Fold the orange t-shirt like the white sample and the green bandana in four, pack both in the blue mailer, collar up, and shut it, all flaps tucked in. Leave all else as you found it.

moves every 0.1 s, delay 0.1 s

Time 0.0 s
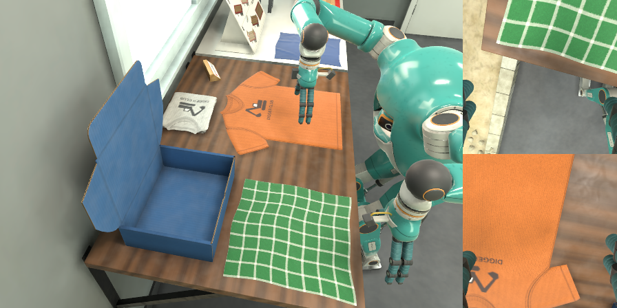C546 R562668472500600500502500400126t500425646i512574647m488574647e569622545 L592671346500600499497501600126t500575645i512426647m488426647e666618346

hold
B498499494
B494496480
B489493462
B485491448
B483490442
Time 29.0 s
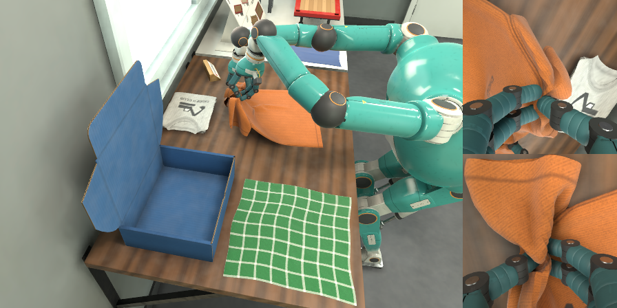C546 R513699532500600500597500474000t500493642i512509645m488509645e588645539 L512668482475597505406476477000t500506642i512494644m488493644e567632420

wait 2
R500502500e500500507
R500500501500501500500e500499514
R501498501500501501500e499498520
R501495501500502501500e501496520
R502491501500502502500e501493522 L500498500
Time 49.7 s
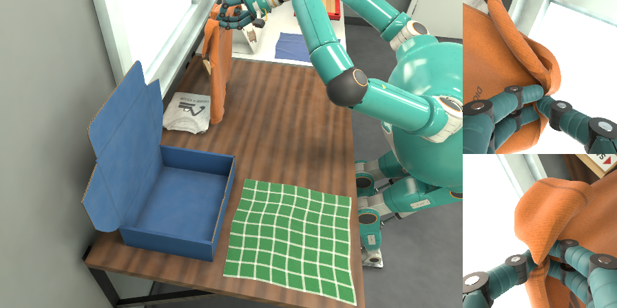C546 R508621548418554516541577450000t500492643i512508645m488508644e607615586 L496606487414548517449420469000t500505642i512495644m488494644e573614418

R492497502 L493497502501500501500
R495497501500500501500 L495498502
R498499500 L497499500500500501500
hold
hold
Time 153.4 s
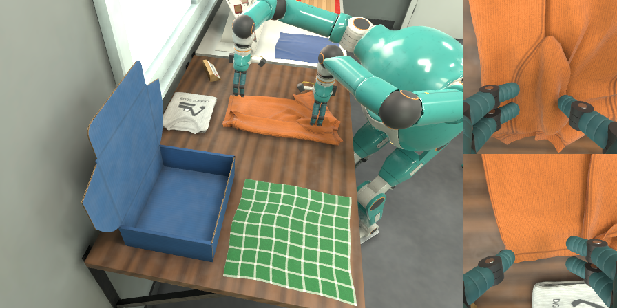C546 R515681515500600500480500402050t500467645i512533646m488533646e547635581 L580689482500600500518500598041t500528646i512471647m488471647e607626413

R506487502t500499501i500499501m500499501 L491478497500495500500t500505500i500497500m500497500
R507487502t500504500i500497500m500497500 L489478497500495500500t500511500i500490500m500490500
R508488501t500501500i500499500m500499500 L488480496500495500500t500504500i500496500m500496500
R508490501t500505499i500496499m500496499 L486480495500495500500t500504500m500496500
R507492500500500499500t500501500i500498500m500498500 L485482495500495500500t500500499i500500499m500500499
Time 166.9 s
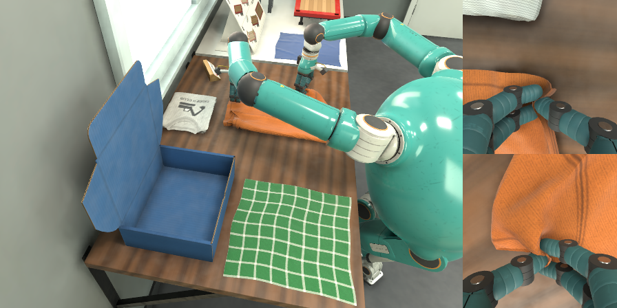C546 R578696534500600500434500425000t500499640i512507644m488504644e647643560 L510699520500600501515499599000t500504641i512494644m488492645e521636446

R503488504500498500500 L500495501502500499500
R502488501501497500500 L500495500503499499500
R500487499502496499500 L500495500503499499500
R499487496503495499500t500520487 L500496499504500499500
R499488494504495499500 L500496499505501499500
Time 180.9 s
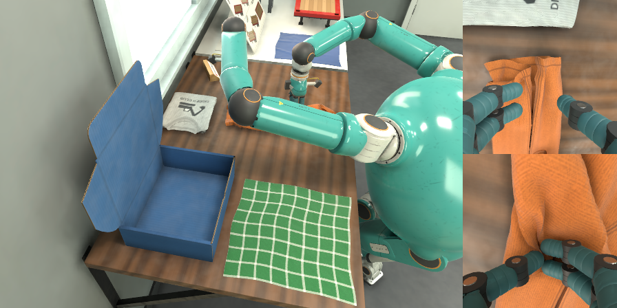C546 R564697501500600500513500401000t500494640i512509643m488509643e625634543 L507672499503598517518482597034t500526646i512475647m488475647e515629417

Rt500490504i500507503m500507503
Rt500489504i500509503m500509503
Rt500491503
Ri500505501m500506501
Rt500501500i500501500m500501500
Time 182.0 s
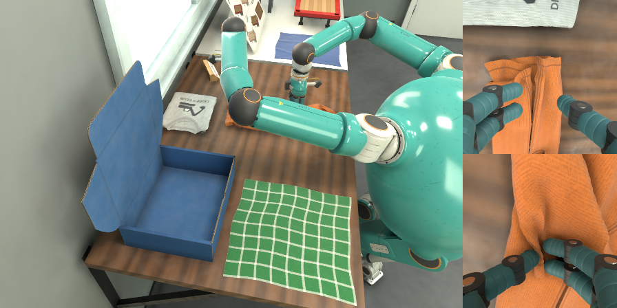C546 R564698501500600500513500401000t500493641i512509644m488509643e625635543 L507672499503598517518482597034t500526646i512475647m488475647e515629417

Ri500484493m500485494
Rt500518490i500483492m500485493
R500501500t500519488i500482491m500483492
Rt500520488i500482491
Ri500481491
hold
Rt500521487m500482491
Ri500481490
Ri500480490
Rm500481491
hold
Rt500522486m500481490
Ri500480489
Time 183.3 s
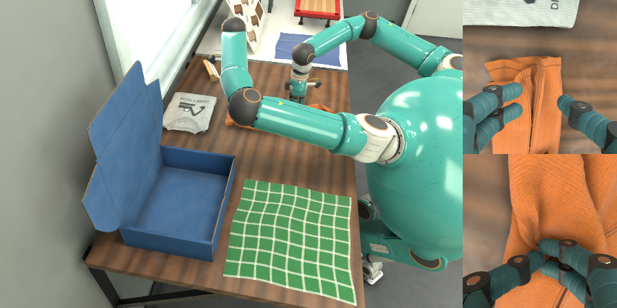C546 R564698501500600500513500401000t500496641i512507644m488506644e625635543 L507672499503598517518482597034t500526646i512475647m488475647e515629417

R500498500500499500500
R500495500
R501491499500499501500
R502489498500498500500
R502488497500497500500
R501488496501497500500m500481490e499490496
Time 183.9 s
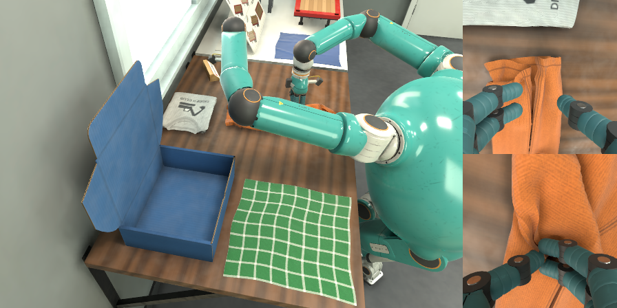C546 R564694501500600500515500401000t500496641i512507644m488506644e626633543 L507672499503598517518482597034t500526646i512475647m488475647e515629417

R502488495502496499500e498488494
R503489494503495499500
R503490493504494499500
R503491492504494499500
R503490491504494499500
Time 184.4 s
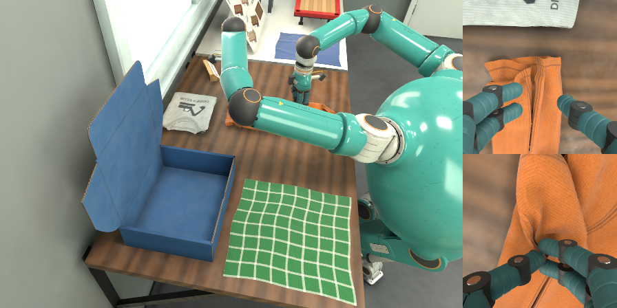C546 R565688498501600504523504403000t500496641i512507644m488506644e624628540 L507672499503598517518482597034t500526646i512475647m488475647e515629417

R504490491504494498500
R505491490504494498500
R505492490504494499500
R504495491503495499500
R503497494502497499500
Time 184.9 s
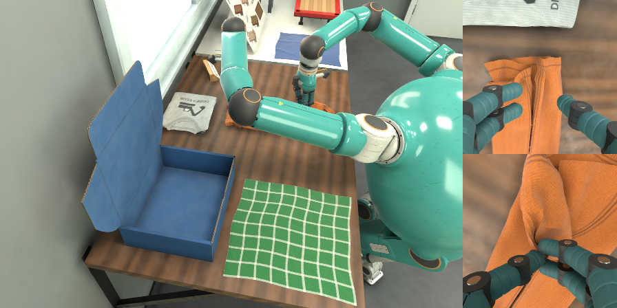C546 R568683493502599512534510407000t500496641i512507644m488506644e622624535 L507672499503598517518482597034t500526646i512475647m488475647e515629417

R502498497
hold
R500500500
hold
hold
R501500498500499500500
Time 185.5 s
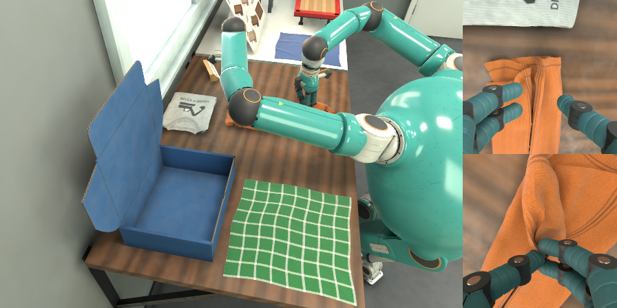C546 R568682492503599514537512408000t500496641i512507644m488506644e621623534 L507672499503598517518482597034t500526646i512475647m488475647e515629417

R502500495501497500500
R503500491503495499500
R504500489504494498500
R505501487504493498500
R505501486504493498500
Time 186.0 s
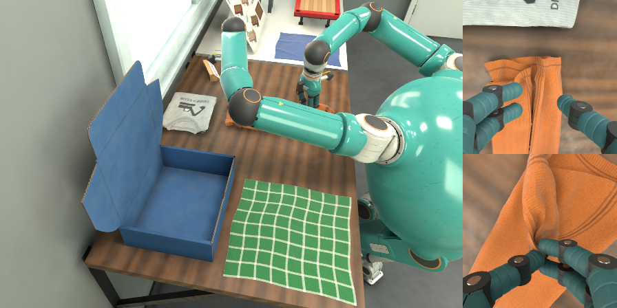C546 R570682488503598518544515411000t500496641i512507644m488506644e620622531 L507672499503598517518482597034t500526646i512475647m488475647e515629417

R505501486504493497500
R505501486504493497500e493494485
R504501487504493497500
R504501487504493498500
R503503488505494498500
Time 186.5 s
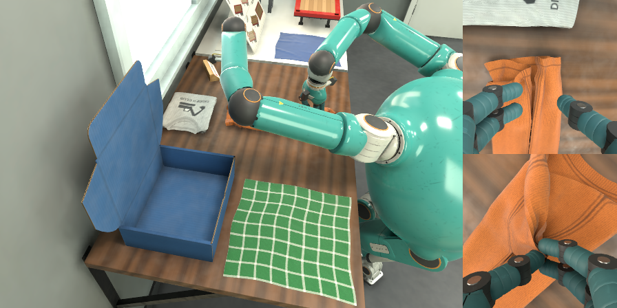C546 R572683480505596526556519419000t500496641i512507644m488506644e616620524 L507672499503598517518482597034t500526646i512475647m488475647e515628417

R503506488505494497500
R503508488505495497500t500522486
R503510488505495497500
R502511489505495497500i500479489
R502512490504495498500
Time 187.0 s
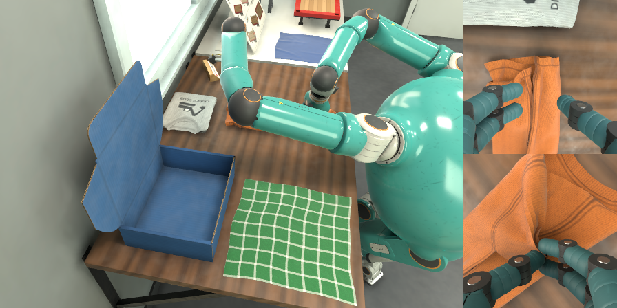C546 R574687474507593536565523428000t500496641i512507644m488506644e611621515 L507672499503598517518482597034t500526646i512475647m488475647e515629417

R501512491503496498500
R501512492503497498500
R500512493502497499500
R500512495501498499500t500523485
R500509497
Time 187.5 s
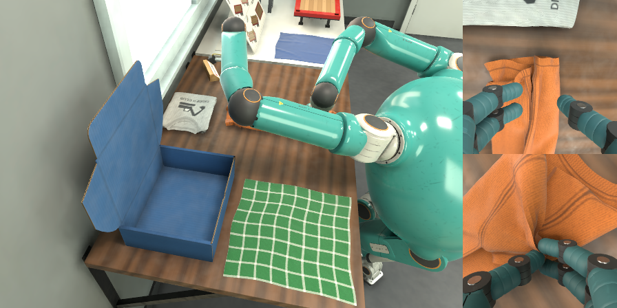C546 R574693470507591541571524433000t500496641i512506645m488506644e608624508 L507672499503598517518482597034t500526646i512475647m488475647e515629417

R500506498500499500500
Rm500480489
hold
hold
R500498501
R500496501499501500500
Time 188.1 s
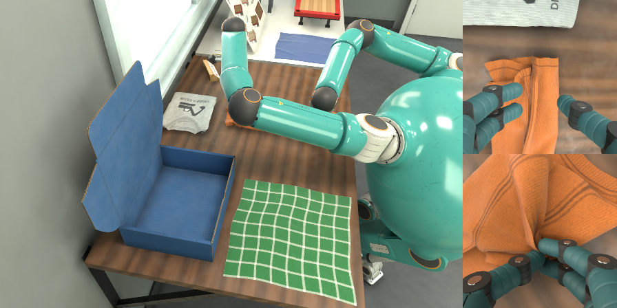C546 R575695469507591541571524434000t500496641i512507645m488506644e607626508 L507672499503598517518482597034t500526646i512475647m488475647e515629417

R501492503498502501500
R501489505497503502500e506491510
R501486507495503502500e508489514
R501484508495504502500
R502484509495504502500
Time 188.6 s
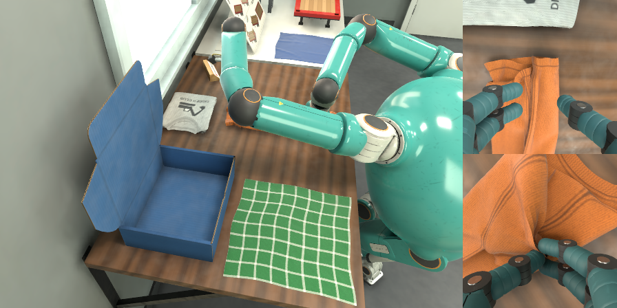C546 R575691471506593537568523431000t500496641i512507645m488506644e609623512 L507672499503598517518482597034t500526646i512475647m488475647e515629417

R502485510495504502500
R502486511494505502500
R502486511494505502500
R502487511495506502500
R502487512496507502500
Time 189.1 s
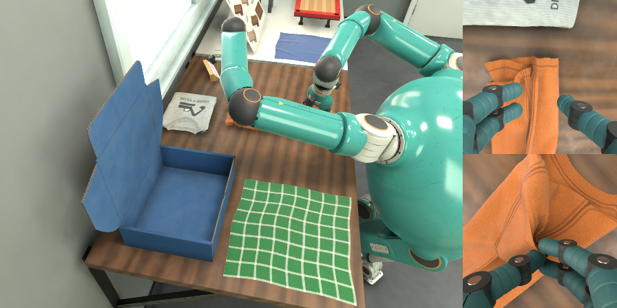C546 R576683476505596526561518423000t500496641i512507645m488506644e615620522 L507672499503598517518482597034t500526646i512475647m488475647e515628417

R502488513496506502500
R502488515495506502500
R502489516495507502500
R503489516495507502500
R503490515495507502500
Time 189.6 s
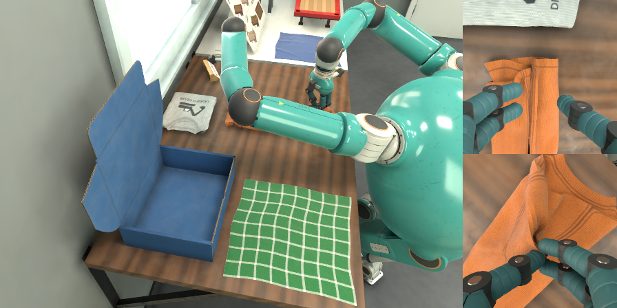C546 R577676484504598517550513415000t500496641i512507645m488505644e621618531 L507672499503598517518482597034t500526646i512475647m488475647e515628417

R503490516496507502500
R503491516496506501500e515498515
R503492517495506501500e517496515
R503492517496507502500e515499514
R503492516497508502500e514500513
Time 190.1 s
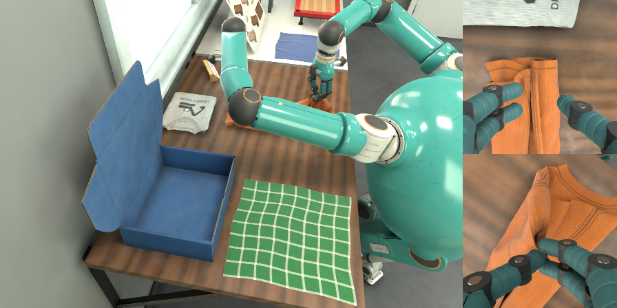C546 R579671492502600508539507408000t500496641i512507645m488505644e630617540 L507672499503598517518482597034t500526646i512475647m488475647e515629417

R503493516497508501500
R502494517498507500500
R503495517498507500500
R503495517498507501500
R503495515498507501500
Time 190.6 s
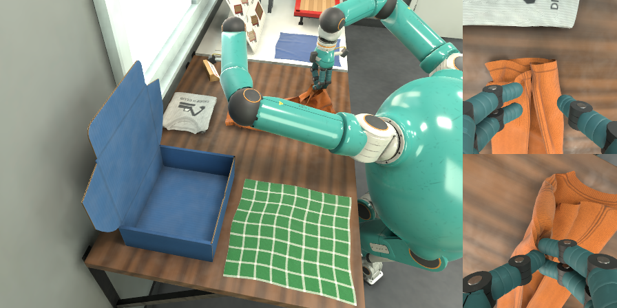C546 R580668501501600503526503403000t500496641i512507645m488505644e637618546 L507672499503598517518482597034t500526646i512475647m488475647e515629417

R502496512498506500500
R501498509499504500500
R500499505
R500499503500501500500
R500500501
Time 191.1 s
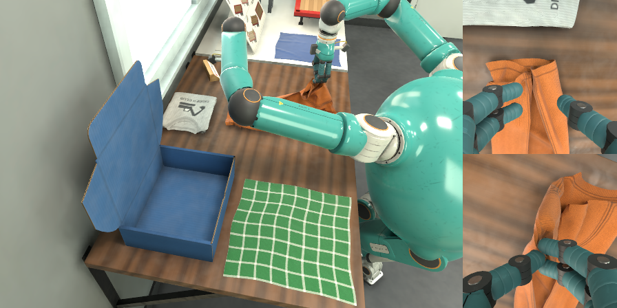C546 R581666507500600500517500402000t500497641i512507645m488505644e641618550 L507672499503598517518482597034t500526646i512475647m488475647e515629417

hold
hold
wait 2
R500500498500499500500
R499502496501498500500
R499504493502496500500
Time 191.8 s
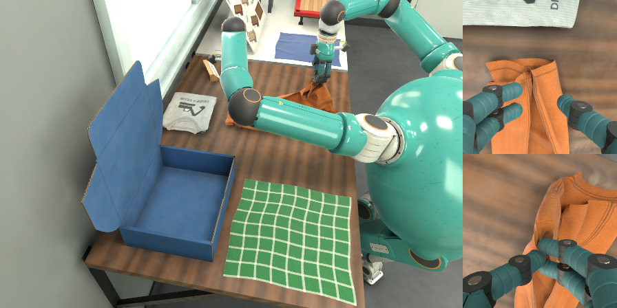C546 R581666507500600500518500402000t500497641i512507645m488505644e641618550 L507672499503598517518482597034t500526646i512475647m488475647e515629417

R498506491503495499500
R497508489504494499500
R497509488505493499500
R498509487505492498500
R498510487505492498500e488496488
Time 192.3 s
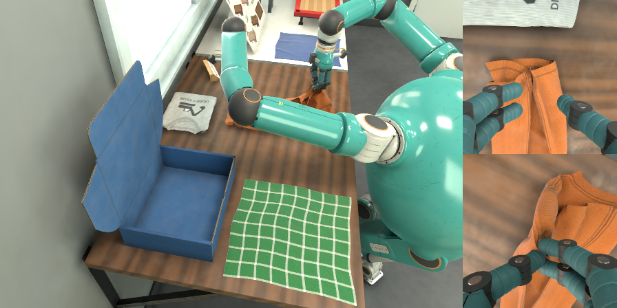C546 R580671501502600509530508405000t500496641i512507645m488505644e634618545 L507672499503598517518482597034t500526646i512475647m488475647e515629417

R497510488505492499500e488497488
R497510488505492498500
R497511488505492497500
R497511489506492497500
R498511489506492498500
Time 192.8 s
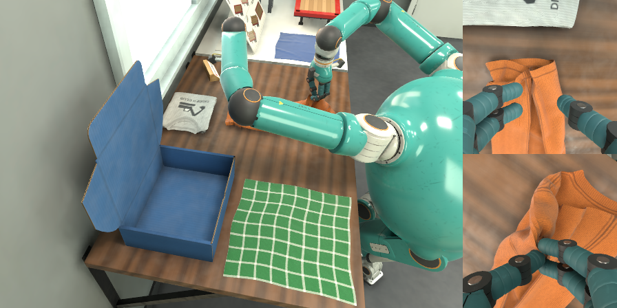C546 R578676495504598518543514411000t500496641i512506645m488505644e628618539 L507672499503598517518482597034t500526646i512475647m488475647e515628417

R498512489505492498500
R498512489505492497500
R497512490506492497500
R498513490506492497500
R498513490506492497500
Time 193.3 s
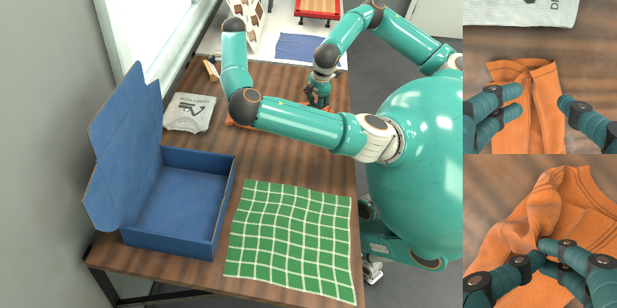C546 R577682490506596529557521420000t500497641i512506645m488505644e621620531 L507672499503598517518482597034t500526646i512475647m488475647e515628417

R498513490505493497500
R498513491504494497500
R499513492503495498500
R499513492503495498500
R499512492503495497500
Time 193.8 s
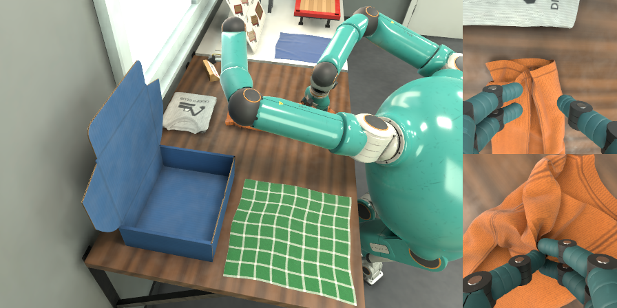C546 R576689485507593537567524429000t500497641i512506645m488505644e615623524 L507672499503598517518482597034t500526646i512475647m488475647e515628417

R499511493503496498500e493503488
R499508495502497499500e496499491
R499505498501498499500e497502495
R500502499e499502499
hold
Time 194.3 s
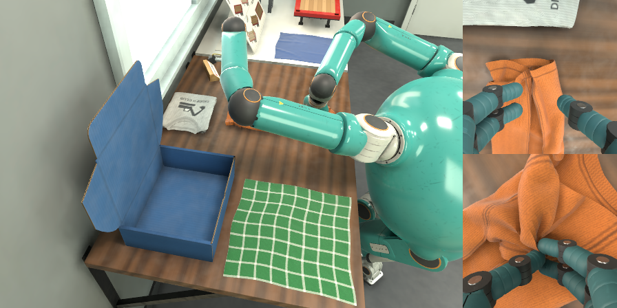C546 R576694482507591541571524434000t500497641i512506645m488505644e612625519 L507672499503598517518482597034t500526646i512475647m488475647e515628417

hold
hold
R498501499
R497501497
R496502496
R495502495
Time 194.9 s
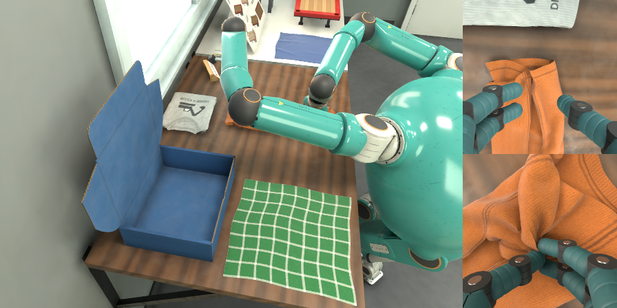C546 R575694482507591541571524434000t500497641i512506645m488505644e611625518 L507672499503598517518482597034t500526646i512475647m488475647e515629417

R495503495
R495503496
R496502496
R497501496
R498501498
